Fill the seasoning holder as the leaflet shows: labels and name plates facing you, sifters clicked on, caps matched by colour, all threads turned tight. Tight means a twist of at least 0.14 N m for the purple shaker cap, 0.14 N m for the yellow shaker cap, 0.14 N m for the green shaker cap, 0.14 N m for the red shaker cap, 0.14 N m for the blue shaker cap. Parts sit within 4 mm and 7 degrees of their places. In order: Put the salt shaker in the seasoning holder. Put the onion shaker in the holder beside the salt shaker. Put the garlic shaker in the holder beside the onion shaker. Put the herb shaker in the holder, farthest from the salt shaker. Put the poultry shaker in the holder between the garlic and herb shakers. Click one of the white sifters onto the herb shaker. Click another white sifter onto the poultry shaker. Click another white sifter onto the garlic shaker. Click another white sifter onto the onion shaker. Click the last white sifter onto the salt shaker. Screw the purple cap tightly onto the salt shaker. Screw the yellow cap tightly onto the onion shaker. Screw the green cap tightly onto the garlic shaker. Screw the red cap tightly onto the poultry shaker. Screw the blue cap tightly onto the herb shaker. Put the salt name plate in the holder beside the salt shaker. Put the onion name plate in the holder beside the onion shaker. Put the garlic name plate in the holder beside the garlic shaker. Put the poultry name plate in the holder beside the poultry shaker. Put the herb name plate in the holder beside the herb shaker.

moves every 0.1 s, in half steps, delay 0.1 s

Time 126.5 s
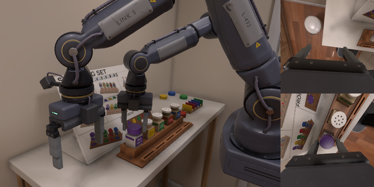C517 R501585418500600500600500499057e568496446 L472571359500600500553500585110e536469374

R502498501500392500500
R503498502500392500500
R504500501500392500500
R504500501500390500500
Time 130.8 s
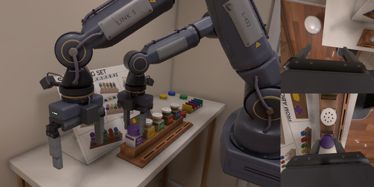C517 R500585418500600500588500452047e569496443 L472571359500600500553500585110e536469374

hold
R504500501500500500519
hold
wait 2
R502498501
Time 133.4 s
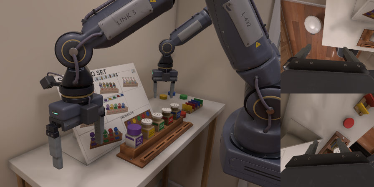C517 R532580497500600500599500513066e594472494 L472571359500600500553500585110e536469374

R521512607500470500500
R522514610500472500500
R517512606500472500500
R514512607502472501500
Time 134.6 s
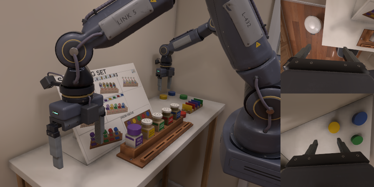C517 R541590567500600499577500564066e598497527 L472571359500600500553500585110e536469374

R503524533502498501500
R502512508
R501504498
hold
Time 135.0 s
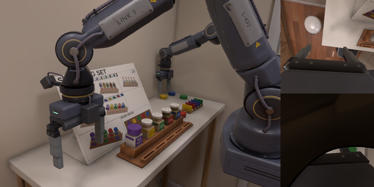C517 R541596576500600499575500566066e597504531 L472571359500600500553500585110e536469374

R501500498
hold
hold
hold
R503520499
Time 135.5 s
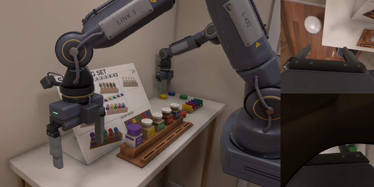C517 R541596576500600500575500566066e597504531 L472571359500600500553500585110e536469374

R504542498
R504548498
R501536498
R501520498
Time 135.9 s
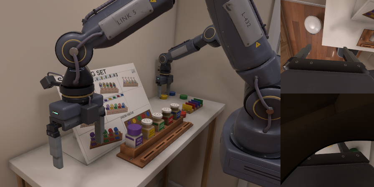C517 R541604576500600500575500566066e596508532 L472571359500600500553500585110e536469374

hold
hold
R503500499500500500460
R503500499500500500460
R503498499500500500460
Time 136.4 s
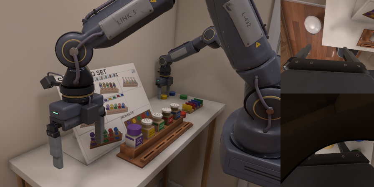C517 R541606576500600500575500566066e595510532 L472571359500600500553500585110e536469374

hold
R501498498
R501500498500500500460
R501500498500500500490
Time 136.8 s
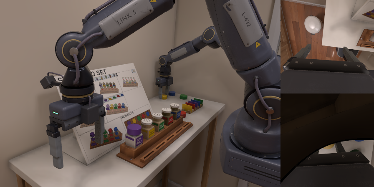C517 R541606576500600500575500566048e595510532 L472571359500600500553500585110e536469374

R501498498500500500490
R501498498500500500490
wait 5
R502466494
R503432485502496501500
R503412462500478500500
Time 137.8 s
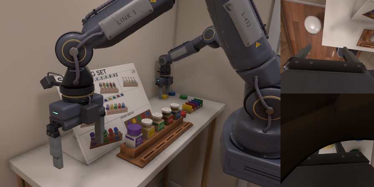C517 R541604575501600500575500566047e595508531 L472571359500600500553500585110e536469374

R503414437498460499500e530432479
R500430419500446500500
R502448406500436500500
R501462396498430499500
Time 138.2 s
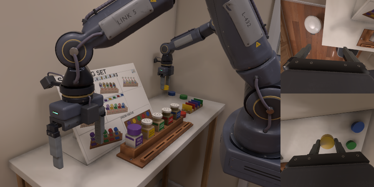C517 R541586563500600501555500584047e602492526 L472571359500600500553500585110e536469374

R502474391498424499500
R501484388498416499500
R501488388500412500500
R496490392499410502500
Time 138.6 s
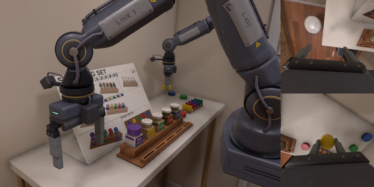C517 R541580539500600500499500600047e606482520 L472571359500600500553500585110e536469374

R494492389498406499500
R492492392498406499500
R488494394500406500500
R483494394500404500500
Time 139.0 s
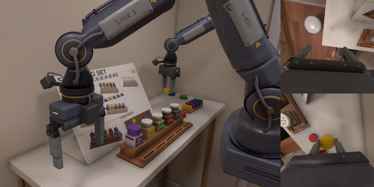C517 R540578516500600500435500576047e606479517 L472571359500600500553500585110e536469374

R481492394498404499500
R478492398497408501500e464518493
R476494398499408502500e458522492
R471492398500408500500
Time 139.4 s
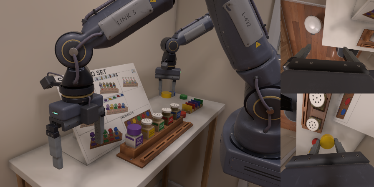C517 R535577492500600500401500514047e600480514 L472571359500600500553500585110e536469374

R465492396500410500500
R462492397499412502500
R461492398499418502500
R458494399499424502500
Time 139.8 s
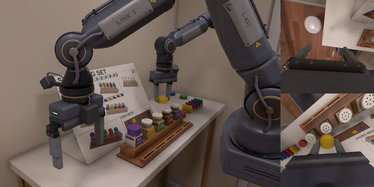C517 R527576470500600500415500447047e588486508 L472571359500600500553500585110e536469374

R458496399499430502500
R458498399500436500500
R460500400500444500500
R466508416499462502500
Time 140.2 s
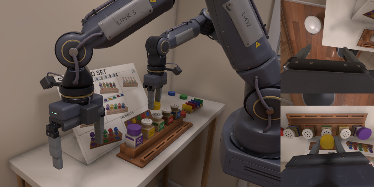C517 R517575447501600500455500411047e574493497 L472571359500600500553500585110e536469374

R475516439499480502500
R489516466499492502500
R498512492e491516496
R502508501
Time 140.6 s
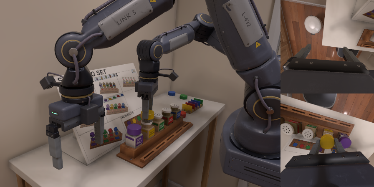C517 R512578433501600500473500404047e566499486 L472571358500600500553500585110e536469374

hold
hold
R503500502
hold
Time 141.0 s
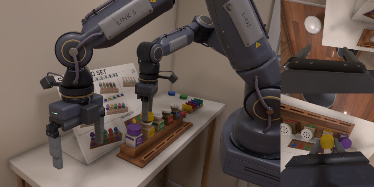C517 R511579433500600500473500404047e566500486 L472571358500600500553500585110e536469374

hold
R503498499
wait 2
R503502502
R503504502
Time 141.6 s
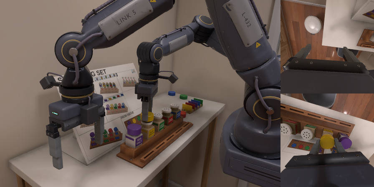C517 R511579433500600500473500404047e566500486 L472571359500600500553500585110e536469374

R503508502
R503510499
R503510499
R503510499
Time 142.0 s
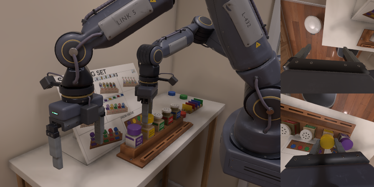C517 R511582433500600500473500404047e565501486 L472571359500600500553500585110e536469374

R503510502
R503510502
R502510501
R503508499
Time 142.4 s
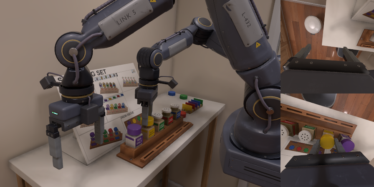C517 R511584433500600500473500404047e565502486 L472571359500600500553500585110e536469374

R503498499
hold
hold
hold
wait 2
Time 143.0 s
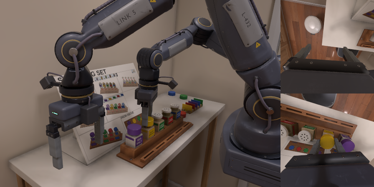C517 R511584433500600500472500404047e565502486 L472571359500600500553500585110e536469374

R502498501500544500500
R502500501500590500500
R503500499500606500500
R504500501500608500500
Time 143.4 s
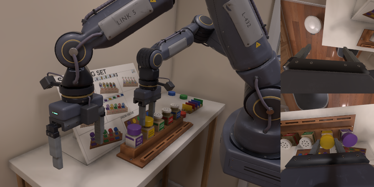C517 R511584433500600500434500424047e565500485 L472571359500600500553500585110e536469374

R504500501500608500500
R503500499500608500500e504486483
R503500499500606500500
R503500499500610500500
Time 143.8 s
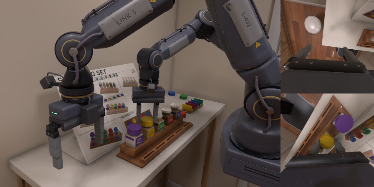C517 R511584433500600500400500495047e567496480 L472571359500600500553500585110e536469374

R503500499500610500500
R503500499500606500500
R503500499500608500500
R503500499500610500500
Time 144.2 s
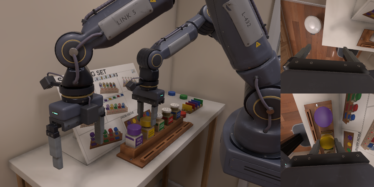C517 R511584433500600500429500570047e568492475 L472571359500600500553500585110e536469374

R503500499500606500500
R503500499500606500500e507490478
R504500501499608502500
R504500501499608502500
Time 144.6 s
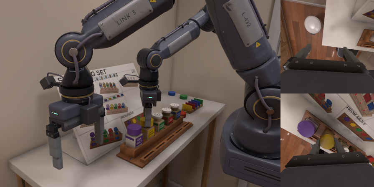C517 R511585433500600500503500600047e570488469 L472571359500600500553500585110e536469374

R503500499500606500500
R502500501500610500500
R502500501500608500500
R503500502500608500500
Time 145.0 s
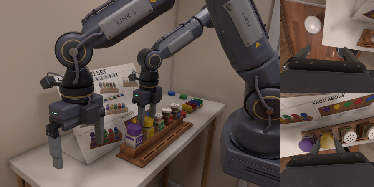C517 R511585433500600500575500567047e572485462 L472571358500600500553500585110e536469374

R504500501500608500500
R504500501500610500500
R504500501500610500500
R504500501500608500500e506500468
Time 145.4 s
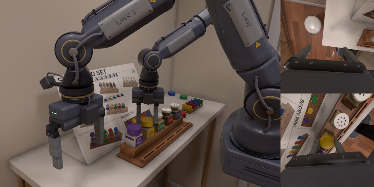C517 R511585433500600500600500491047e574484455 L472571359500600500553500585110e536469374

R504500501500606500500
R504500501501608498500
R503500499501608498500
R504500501501602498500e511512443
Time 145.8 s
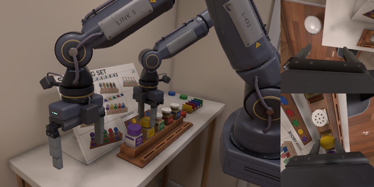C517 R511585433500600500562500422047e576484447 L472571359500600500553500585110e536469374

R504500501500562500500
R503500499500522500500
hold
R504500501500500500500
